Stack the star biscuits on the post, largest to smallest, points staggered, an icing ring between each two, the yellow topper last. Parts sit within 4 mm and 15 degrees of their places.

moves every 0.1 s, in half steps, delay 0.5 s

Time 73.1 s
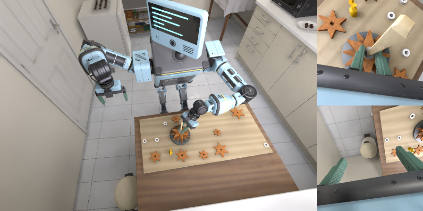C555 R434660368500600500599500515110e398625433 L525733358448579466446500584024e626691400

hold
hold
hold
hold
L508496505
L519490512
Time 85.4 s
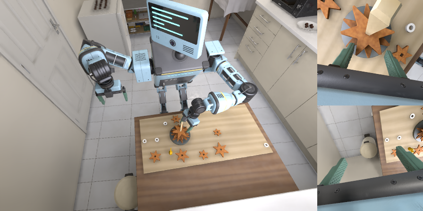C555 R434660368500600500599500515110e398625433 L532733365470594485456500590068e622683396

L606500481499492506500
L606504476499492506500e572504570
L603508473497492507500e561498568
L604508470495490508500
L604508470495490508500
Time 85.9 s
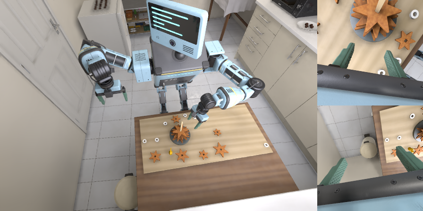C555 R434660368500600500599500515110e398625433 L551728368468593482453501588068e639681407

L604510470496490505500
L604512470496490505500
L603510468495490508474
L603512468494490506500
L603514468494490506500
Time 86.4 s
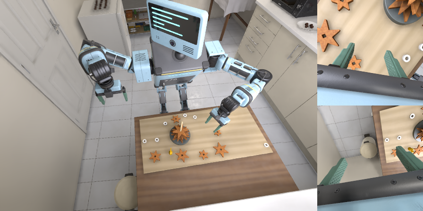C555 R434660368500600500599500515110e398625433 L577729362464590477446500584068e653682423

L603514468494490506500e512502530
L603514468494490506500e508498521
L604514470494490506500
L602516471494490506500
L604518470494490506500
